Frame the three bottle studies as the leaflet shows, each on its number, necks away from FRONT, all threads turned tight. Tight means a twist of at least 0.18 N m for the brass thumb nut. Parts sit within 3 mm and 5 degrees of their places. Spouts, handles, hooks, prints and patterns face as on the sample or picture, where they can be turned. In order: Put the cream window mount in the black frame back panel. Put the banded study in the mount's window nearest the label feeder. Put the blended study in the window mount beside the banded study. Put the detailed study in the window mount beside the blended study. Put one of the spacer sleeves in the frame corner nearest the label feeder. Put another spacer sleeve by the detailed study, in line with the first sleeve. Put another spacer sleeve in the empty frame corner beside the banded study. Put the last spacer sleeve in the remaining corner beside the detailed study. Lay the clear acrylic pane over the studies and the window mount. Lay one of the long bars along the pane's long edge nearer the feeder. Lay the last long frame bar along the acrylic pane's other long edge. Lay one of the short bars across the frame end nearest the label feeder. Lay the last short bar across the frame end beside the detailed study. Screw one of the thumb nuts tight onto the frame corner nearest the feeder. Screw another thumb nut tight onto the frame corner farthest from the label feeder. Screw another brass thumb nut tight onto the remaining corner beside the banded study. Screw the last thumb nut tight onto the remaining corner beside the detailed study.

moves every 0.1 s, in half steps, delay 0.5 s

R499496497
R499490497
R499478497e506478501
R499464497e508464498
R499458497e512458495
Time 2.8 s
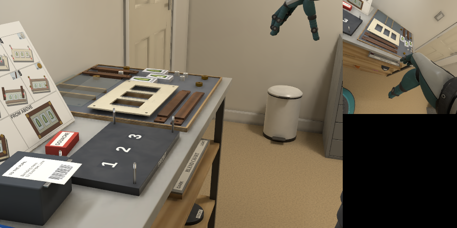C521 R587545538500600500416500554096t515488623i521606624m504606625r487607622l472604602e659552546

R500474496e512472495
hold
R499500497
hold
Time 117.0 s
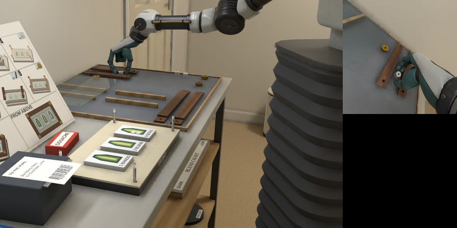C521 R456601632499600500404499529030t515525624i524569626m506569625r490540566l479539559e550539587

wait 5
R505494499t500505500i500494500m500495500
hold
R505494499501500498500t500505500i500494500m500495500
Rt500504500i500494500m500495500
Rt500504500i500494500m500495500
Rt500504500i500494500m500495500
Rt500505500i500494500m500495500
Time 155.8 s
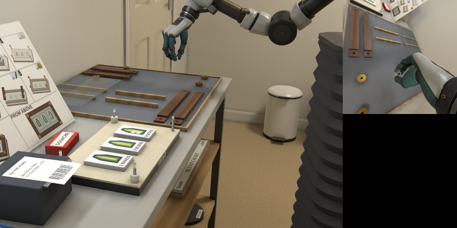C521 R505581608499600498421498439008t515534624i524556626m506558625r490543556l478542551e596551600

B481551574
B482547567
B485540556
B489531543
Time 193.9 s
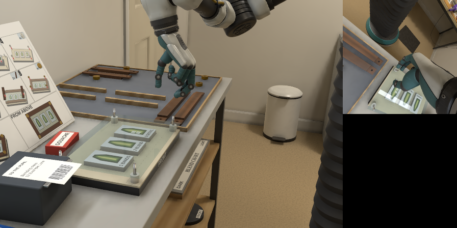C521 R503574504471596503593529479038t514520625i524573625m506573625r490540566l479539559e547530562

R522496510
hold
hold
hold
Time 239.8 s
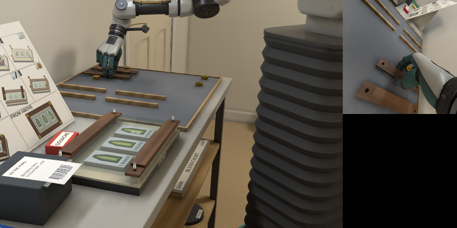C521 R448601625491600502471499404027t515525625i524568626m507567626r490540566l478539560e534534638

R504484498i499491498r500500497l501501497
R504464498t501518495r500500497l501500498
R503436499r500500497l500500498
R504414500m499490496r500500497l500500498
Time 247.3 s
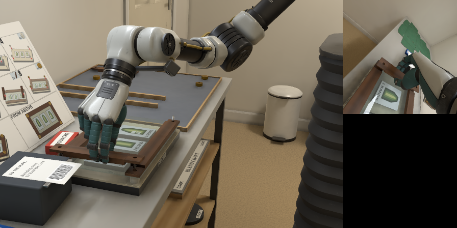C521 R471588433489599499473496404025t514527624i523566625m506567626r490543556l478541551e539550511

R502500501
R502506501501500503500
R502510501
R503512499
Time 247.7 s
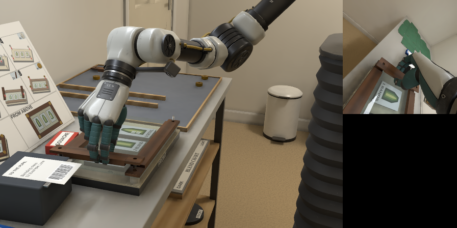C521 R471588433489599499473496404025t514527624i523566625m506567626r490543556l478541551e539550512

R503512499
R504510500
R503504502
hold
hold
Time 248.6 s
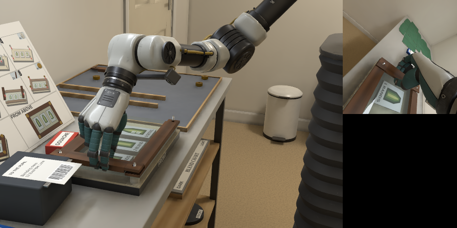C521 R471592433488599499473496404025t514527624i523566625m506566625r490543556l478541551e540551511

R503500499500498500500
R504500498500496500500
R505498499500500500500
R506498501500504500500
R507498500500502500500
R506500497500496500500
R505496499500498500500
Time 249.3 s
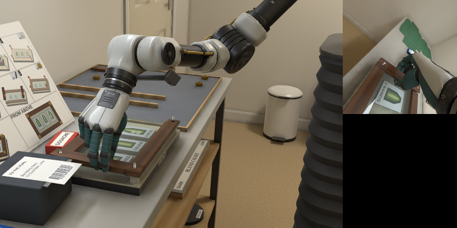C521 R471592433488599499474496404025t514526624i523566625m506566625r490543556l478541551e540551511

R506496501498504499500
R504496500498502499500
R504496498500496500500
R503496499500496500500
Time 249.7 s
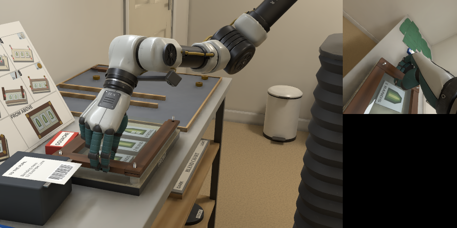C521 R471593433488599499474496404025t514526624i523566625m506566625r490543556l478541551e540551511

R503496502500502500500t503518495i500493498
hold
R502496501
R503496499500498500500
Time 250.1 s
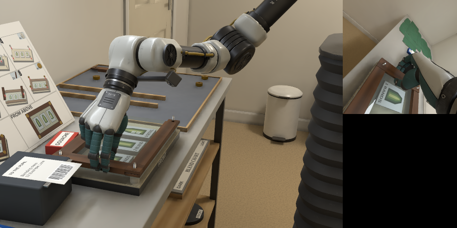C521 R471593433488599499474496404025t514526624i523566625m506566625r490543556l478541551e540551511

hold
hold
hold
hold
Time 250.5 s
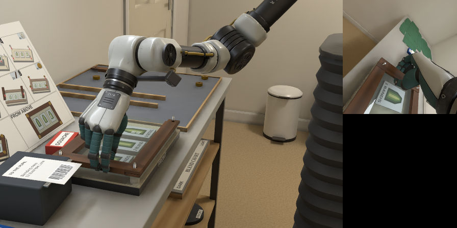C521 R471593433488599499473496404025t514526624i524566625m506566625r490543556l478541551e540551511

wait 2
R503484502
R503474502
R503466499
R503470499
R504476500
hold
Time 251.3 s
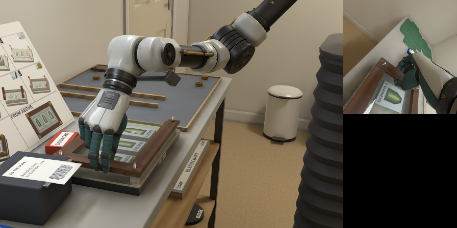C521 R471593433488599499473496404025t514526624i524566625m506566625r490543556l478541551e540551511

hold
R505494499
hold
hold
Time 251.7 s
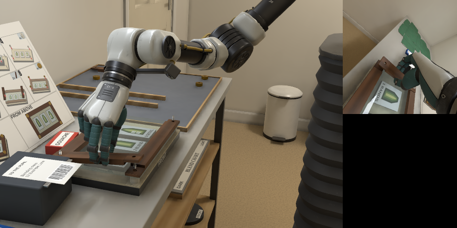C521 R471588433488599499473496404025t514526624i524566625m506566626r490543556l478541551e539550511

hold
R506498497500502512500
R509500496502502524500
R511502497503502530500
R508500498503502527500
R507500500502502517500
hold
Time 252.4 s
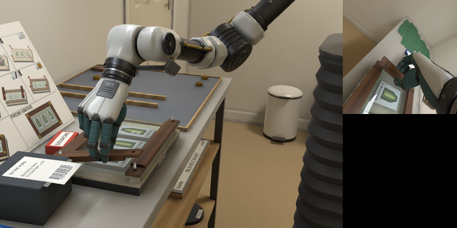C521 R471587433486599499473495404025t514526624i524566625m506566626r490543556l478541551e539551512

hold
R503496499
hold
hold
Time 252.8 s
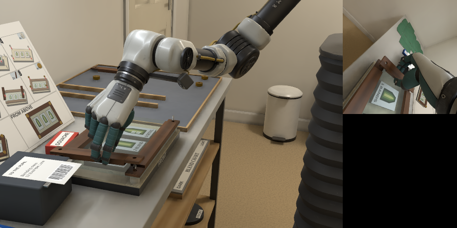C521 R471588432470595501472492404025t514526624i524566625m506566626r490543556l478541551e545556513

hold
R504492500505498503500
R505490503510496506500
hold
R503496502505498503500
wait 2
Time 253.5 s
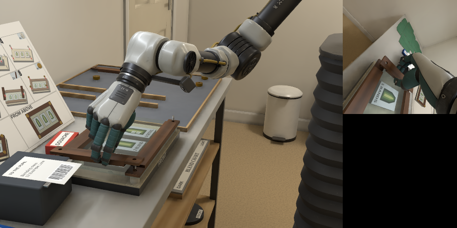C521 R471588432469595502473493404025t515526624i524566625m506566626r490543556l478541551e545556512

hold
hold
hold
R501494503498500492500
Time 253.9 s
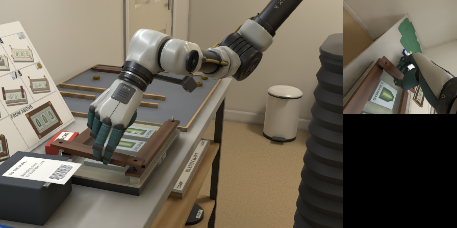C521 R472588432466594505475497403025t515526624i524567625m506566625r490543556l478541551e545556511

R498494503497498485500
R498492503496498486500
hold
R503496502
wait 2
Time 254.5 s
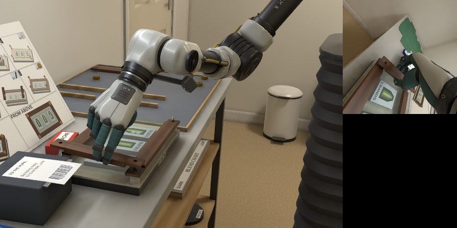C521 R471588433470595505475497403025t515526624i524567625m506566625r490543556l478541551e544555511

hold
hold
hold
hold
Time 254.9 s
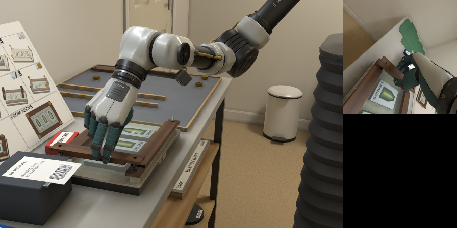C521 R471588433474596504475497403025t515526624i524567625m506566625r490543556l478541551e543554511

R502496501
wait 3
R502502501
R502508501
R504512500
R504512500
R504512500
R502510501
hold
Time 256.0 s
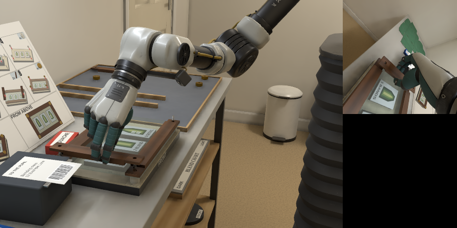C521 R471588433474596504475497403025t515526624i524567625m506566625r490543556l478541551e543554511

R503502502501500498500
hold
hold
hold
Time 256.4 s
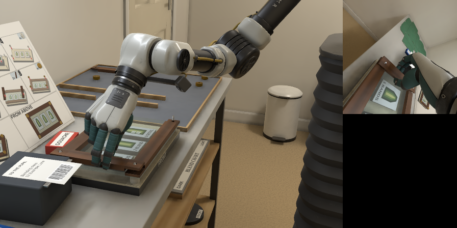C521 R471591433474596504475497403025t515526624i524566625m506566625r490543556l478541551e544555511

hold
hold
hold
R503500502502502501500
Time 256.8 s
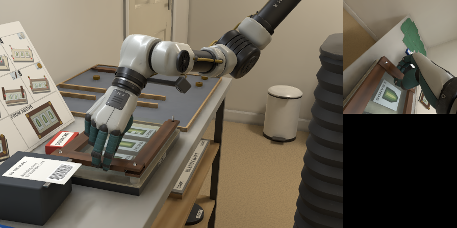C521 R471591433474597504475497403025t515526624i524567625m506566625r490543556l478541551e544554511

hold
R503502499500498500500
R504502500
R505500503
R503500502
R501498498500502500500t501517496m500490496
R502498501
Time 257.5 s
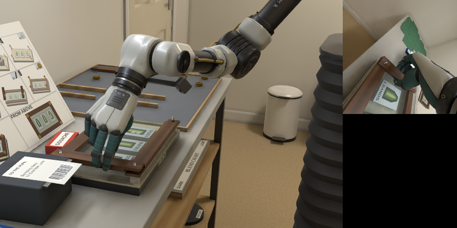C521 R471591433474596504475497403025t515526624i524566625m506566625r490543556l478541551e544555511

R502498504500500500500
R501498503500498500500
R503498499
R503498499
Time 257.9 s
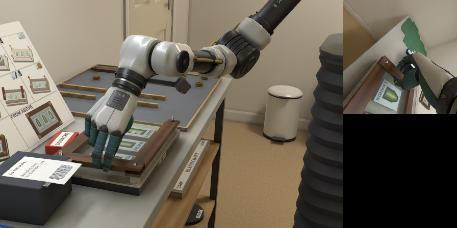C521 R471592433474597504475497403025t515526624i524567625m506566625r490543556l478541551e544554511

hold
hold
hold
hold
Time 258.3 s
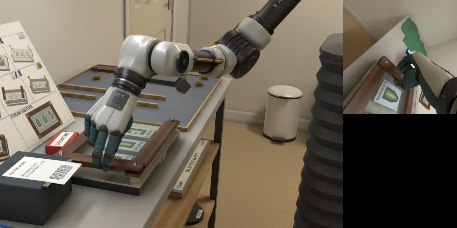C521 R471592433474597504476497403025t515526624i524567625m507566625r490543556l478541551e544554511

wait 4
R503488502
R503478502
R502472501
R503474499
R503482499
hold
R502494501
hold
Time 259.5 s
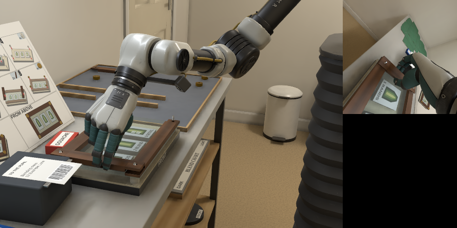C521 R471589433474597504476498403025t515526625i524567625m507566625r490543556l478541551e543554511

hold
hold
hold
R503496502503502499500
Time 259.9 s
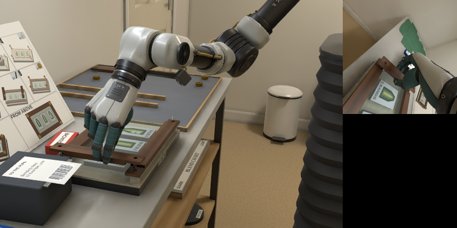C521 R471588433474597504476497403025t515526625i524567625m507566625r490543556l478541551e543554511

R503496499
R503496499501502498500
hold
hold
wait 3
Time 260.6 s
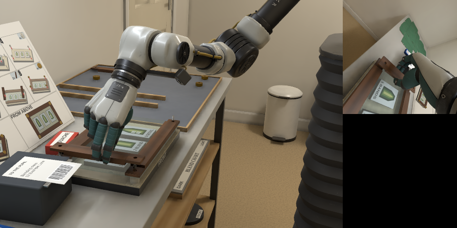C521 R471588433475597505475499403025t515526625i524567625m507566625r490543556l478541551e543553510

hold
R503502499
R503508499
R502512501
R503510502
R503510502
R504510500501500503500
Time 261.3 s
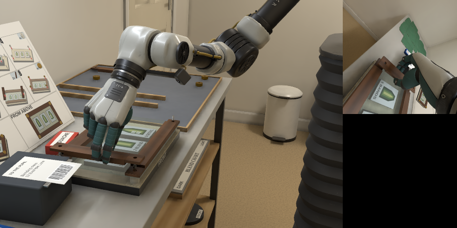C521 R471588433475597505475499403025t515526625i524567625m507566625r490543556l478541551e543553510

hold
hold
hold
R502498501
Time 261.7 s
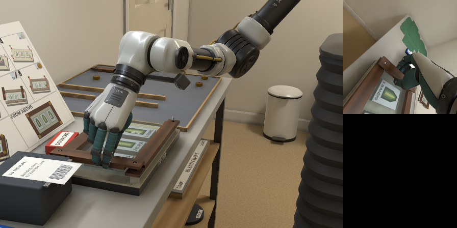C521 R471591433475597505475499403025t515526625i524567625m507566625r490543556l478541551e543554510

hold
hold
Rt502518495i499493499
hold
hold
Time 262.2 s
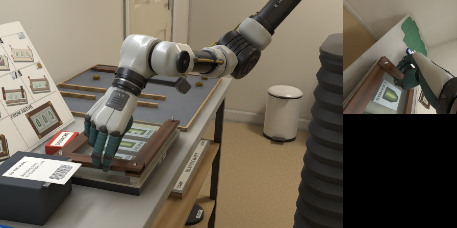C521 R471592433474596505475499403025t515526625i524566625m507566625r490543556l478541551e544554510

R502498504500498500500
R501496505500496500500
R499496502500500500500
R497498498500504500500
R500498500500502500500
R500496504499496502500
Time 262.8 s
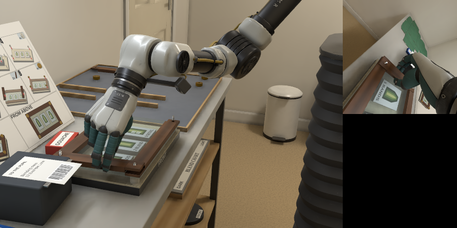C521 R471592433475597505475499403025t515526624i524567625m507566625r490543556l478541551e544554510

R499496502499500502500
R499494497499504502500
R502494501500502500500
R502494504500496500500
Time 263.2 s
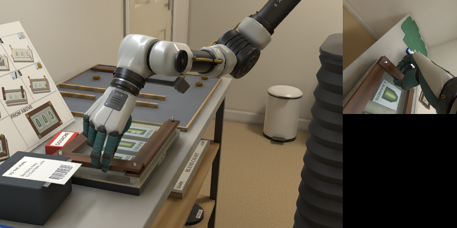C521 R471592433475597506475499403025t515527624i524567625m507566625r490543556l478541551e543554509

R502494504500498500500
R503494499499502502500
Rt500518495
hold
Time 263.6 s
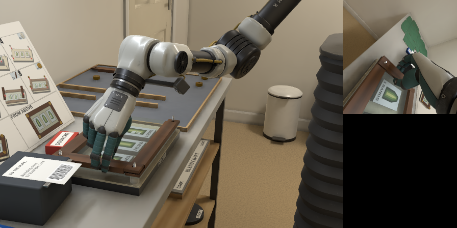C521 R471592433475597505475499403025t516526624i524567625m507566625r490543556l478541551e544554510

R504496500
hold
hold
hold
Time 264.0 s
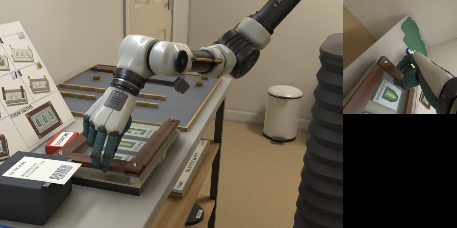C521 R471592433475597505475498403025t515526624i524567625m507566625r490543556l478541551e544554510

hold
hold
hold
R502484501
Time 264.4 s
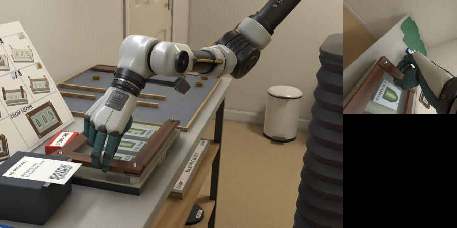C521 R471592433474597505475498403025t515527624i524567625m507566625r490543556l478541551e544554510

R502472501
R502466501
R503470502
R503480502
R502488501
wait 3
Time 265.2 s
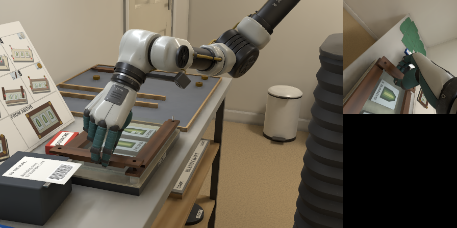C521 R471587433474597505475498403025t515527624i524567625m507566625r490543556l478541551e543553511

hold
hold
R504502500
R504506500
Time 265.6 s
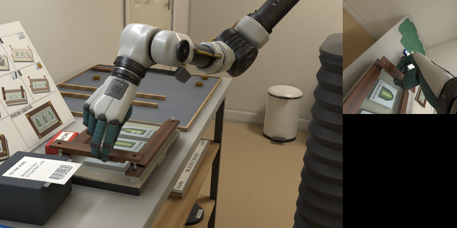C521 R471586433474597505475498403025t515527624i524567625m507566625r490543556l478541551e542553511

hold
R503498502498500499500
R503496502
hold
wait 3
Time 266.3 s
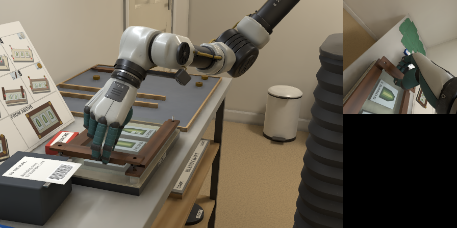C521 R471588433475597504475498403025t515527624i524567625m507566625r490543556l478541551e543554511

R502502501
R502508501
R503512499
R504512500
R504510500
R503508502502498501500
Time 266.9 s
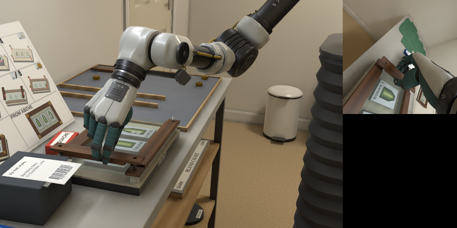C521 R471588433475597504475498403025t515527624i524567625m507566625r490543556l478541551e543553511

R502504501
hold
hold
hold
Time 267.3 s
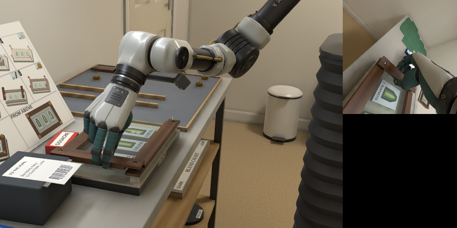C521 R471591433475597504475498403025t515527624i524567625m507566625r490543556l478541551e543554511

hold
Rt500517495m499491497
hold
hold
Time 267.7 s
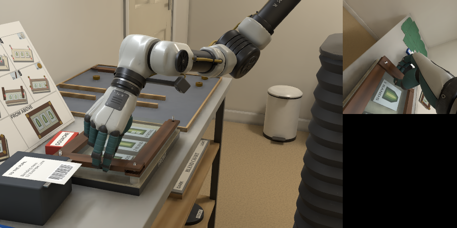C521 R471592433475597504475498403025t515526624i524567625m507566625r490543556l478541551e543554510

R502498504500498500500
R501496505
R499496502499500502500
R497496498499504502500
R500496500500502500500
R500494504500496500500
R499494502500498500500
R498496499499504502500
R500494500499502502500
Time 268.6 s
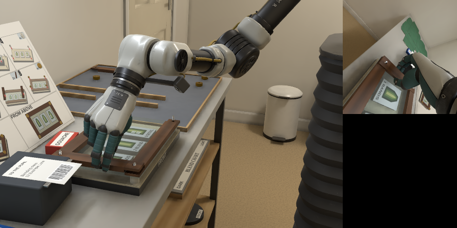C521 R471592433475597504475498403025t515527624i524567626m507566626r490543556l478541551e543554511

R502494504499496502500
R501494503500498500500
R501496498500502500500
hold
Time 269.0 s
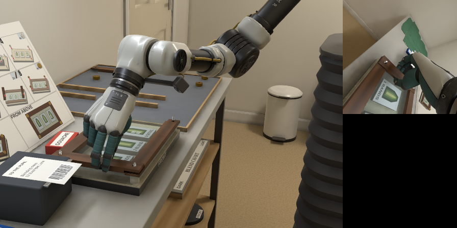C521 R471592433475597504475498403025t515527624i524567626m507566626r490543556l478541551e543554510

R504494500
hold
R503496502
hold
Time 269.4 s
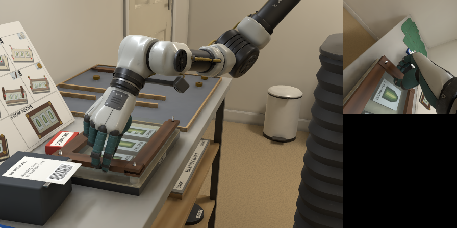C521 R471592433475597504475498403025t515527624i524567626m507566626r490543556l478541551e543554511

hold
hold
hold
hold
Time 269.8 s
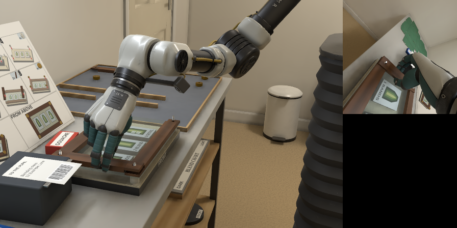C521 R471592433475597504475497403025t515527624i524567626m507566626r490543556l478541551e543554511

hold
R503498499
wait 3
Rt500513497i500494498m499493497
Rt500504499i500498499m500498499
Rt500499500i500501500m500501500
Rt500497500i500503500m500503500
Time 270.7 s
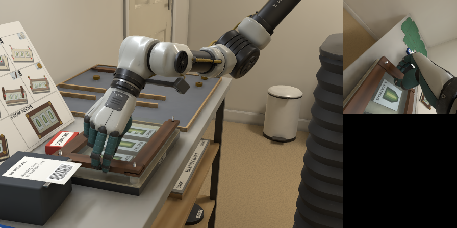C521 R471592433475597504475498403025t514527624i524567626m507566626r490543556l478541551e543554510

Rt500496500i500505500m500505500
Rt500495500i500506500m500506500r500499502l500500503
Rt500497500i500503500m500504500r500498506l500499503
Rt501499500r500499504l501498506
Rl500499504
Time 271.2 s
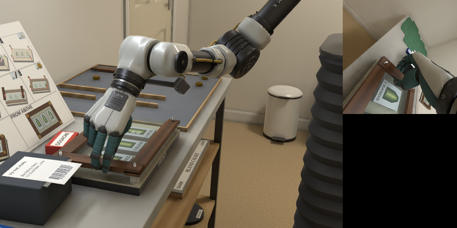C521 R471592433475597504475497403028t514525624i524568625m507568626r490543556l478541551e543554510

Rr500500502l500500503
R502492501l500500502
R503474502r500500502
R501454505500498500500r500500502
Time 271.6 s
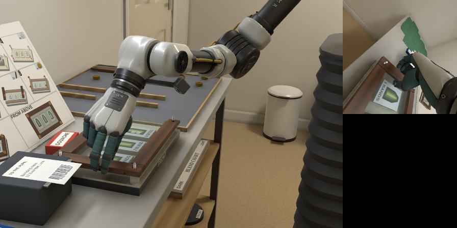C521 R471592433475597504475497403038t514521624i524573625m506574626r490541561l478540554e543554510

R495444520501492498500r500500502l500500501
R485448538500484496500
R476466560501474491500r500499502
R472484576500468488500
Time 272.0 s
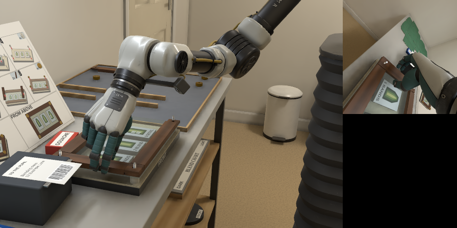C521 R471591433475597504475497403038t515521624i524573625m506574626r490541563l478540558e543554511

R468494586501464487500l501499501
R466496585501462487500
R467494583503464488500
R472494576503466488500
